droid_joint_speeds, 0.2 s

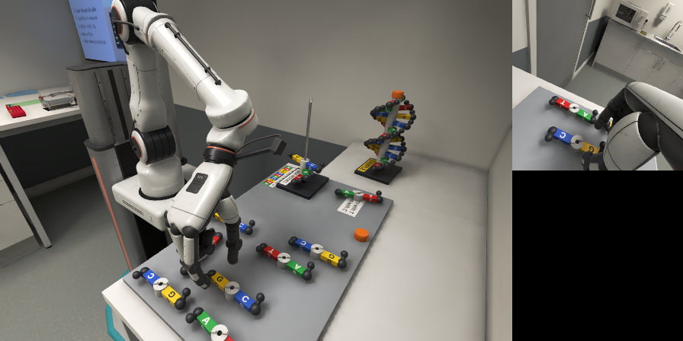R joints 10 2 117 -63 62 97, 554 -216 974, 22 -2 -97, -6 -100 0, 28, tips 22 32 177, 21 102 178, 9 62 105, -14 57 94, -30 55 85. Torso joints 446. Base. Camera 819 -453 1373, -52 70 -48, 80 59 -1

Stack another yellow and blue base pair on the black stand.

[-0.03, 0.14, 0.05, -0.02, -0.12, 0.19, 0.85, 0.000, 0.025, 0.000, 0.001, -0.027, 0.000, 0.000, 0.000, 0.000, 0.000, 0.000, 0.000, 0.000, 0.000, 0.000, 0.000, 0.000, 0.000, 0.00]
